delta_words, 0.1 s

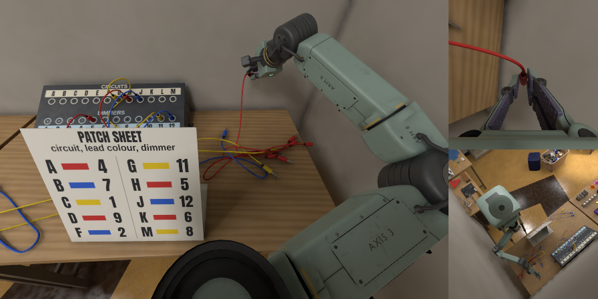R 106 265 622, -20 64 74, -17 -77 62, 15. Base. Head -2 47. Camera 1312, 0 73 68, 100 0 0

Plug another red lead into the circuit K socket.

R left 13 up 42 away 8 tipaway 4 cw 1 tipleft 5 close 15 B500500500
